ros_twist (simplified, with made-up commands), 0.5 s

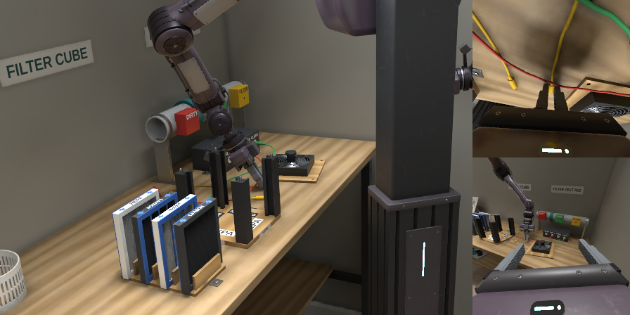R 324 -209 1045, 33 94 -7, 93 -32 17, 110. L 294 251 821, -16 -47 -87, 95 -32 0, 10. Base. Camera -1189 544 1425, 93 -14 -33, -18 -98 -8

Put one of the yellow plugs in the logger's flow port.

right_twist: {linear: {x: 0.000, y: 0.000, z: 0.000}, angular: {x: 0.00, y: 0.00, z: 0.00}}
right_gripper: {position: 0.110}
left_twist: {linear: {x: 0.017, y: -0.032, z: 0.144}, angular: {x: -0.41, y: 0.12, z: 0.10}}
left_gripper: {position: 0.000}
cmd_vel: {linear: {x: 0.000, y: 0.000}, angular: {z: 0.000}}
